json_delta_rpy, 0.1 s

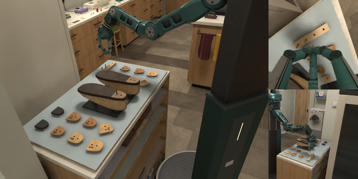R 583 336 135, 0 1 -100, -36 -93 -1, 1, tips 0 -9 152, 8 4 152, -8 5 152. Base. Camera -594 615 664, 77 -29 -57, -38 -92 -5

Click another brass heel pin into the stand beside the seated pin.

{"arm": {"position": {"x": -22.2, "y": 2.1, "z": 7.3}, "rotation": {"roll": 0.2, "pitch": 0.4, "yaw": 2.2}, "grip": 0.00}}
